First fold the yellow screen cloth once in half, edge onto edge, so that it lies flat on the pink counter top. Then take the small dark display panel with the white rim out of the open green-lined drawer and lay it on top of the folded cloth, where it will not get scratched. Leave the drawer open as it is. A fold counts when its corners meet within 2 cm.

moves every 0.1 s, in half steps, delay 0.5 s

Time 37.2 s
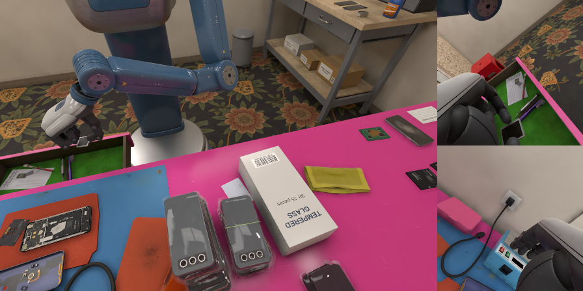C548 R394577290503599490527490404136t521484675i530648677m506649678r482650673l460647646e304579376 L390626367496600498596504527015t524460654i525411656m509437591r486440581l469441574e499610437

L609496507501470499500
L611496506501470499500
L612496507501468499500
L612496507501468499500e554490563
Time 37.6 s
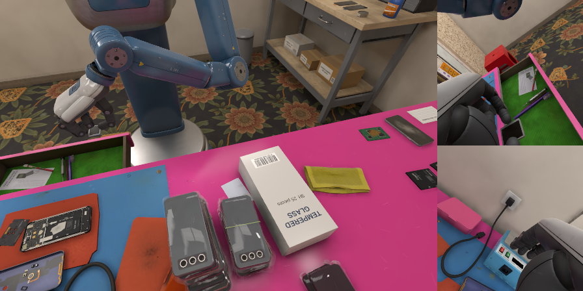C548 R394577290503599490527490404136t521484675i530648677m506649678r482650673l460647646e304579376 L405617368496600498590504543015t524460654i525411656m509437591r486440581l469441574e510609440

L611498506501470499500e551488563
L611498506500470497500e551484560
L612496504500468497500e550482558
L614496506501468499500e545480557
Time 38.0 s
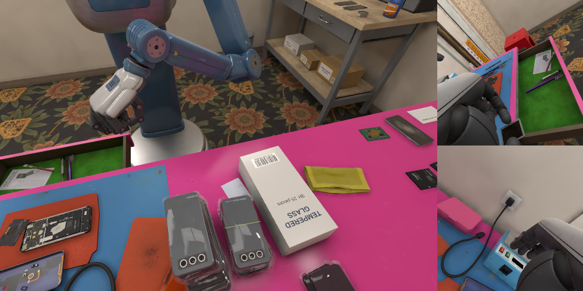C548 R394577290503599490527490404136t521484675i530648677m506649678r482650673l460647646e304579376 L428615369496600497578505563015t524460654i525411656m509437591r486440581l469441574e524609454

L614496506503470497500e542478557
L611498506501470496500
L609496505500468497500
L611498503500466497500
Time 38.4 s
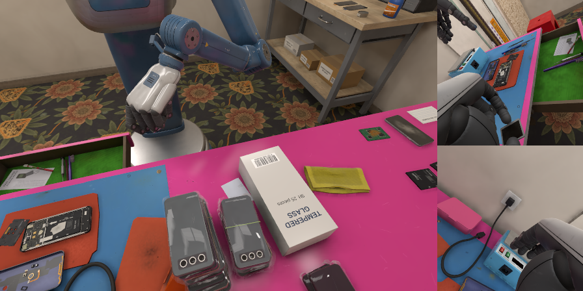C548 R394577290503599490527490404136t521484675i530648677m506649678r482650673l460647646e304579376 L452615370497600497561505579015t524460654i525411656m509437591r486440581l469441574e536606469

L612498502500466497500
L610498497500464497500
L609498493501464499500
L607498489501466499500
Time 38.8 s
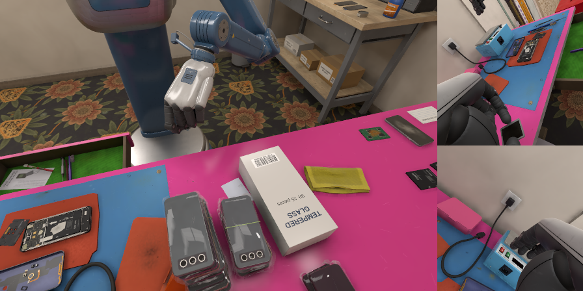C548 R395576290503599490527490404136t521484675i530648677m506649678r482650673l460647646e304579376 L476614371498600497541504591015t524460654i525411656m509437591r486440581l469441574e546601483

L607500483501470496500e506494508
L608500479501478496500
L606500475500484497500
L608500471500486497500
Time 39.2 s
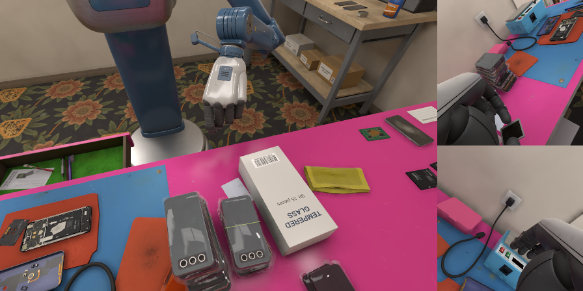C548 R395577290503599490527490404136t521484675i530648677m506649678r482650673l460647646e304579376 L500613371498600496517504598015t524460654i525411656m509437591r486440581l469441574e552596494

L606500467500488497500
L604500462500488497500
L601502460499486499500
L598502454497484497500
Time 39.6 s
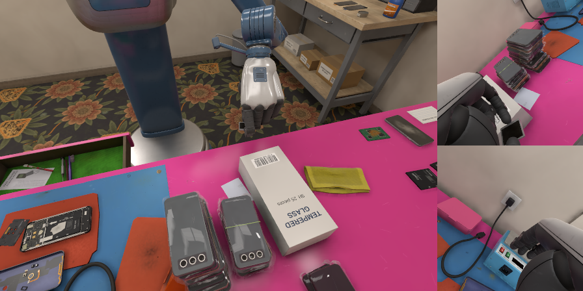C548 R395577290503599490527490404136t521484675i530648677m506649678r482650673l460647646e304579376 L522613367499600497496503600015t524460654i525411656m509437591r486440581l469441574e555594498

L597502453497484497500
L595502451499486499500
L595508451499486499500
L591520453498482496500
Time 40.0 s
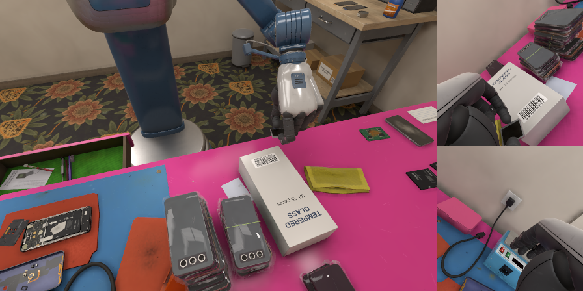C548 R395577290503599490527490404136t521484675i530648677m506649678r482650673l460647646e304579376 L545613360500600497487502599015t524460654i525411656m509437591r486440581l469441574e560589495

L581536458498482496500
L561554469t501495498i500504499
L541564478
L521566489
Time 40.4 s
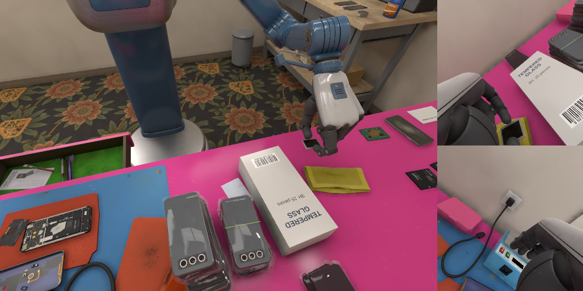C548 R395577290503599490527490404136t521484675i530648677m506649678r482650673l460647646e304579376 L567614350499600497476502597015t524460654i525411656m509437591r486440581l469441574e562587487

L510556495
L501544501
L499530501
L496516502
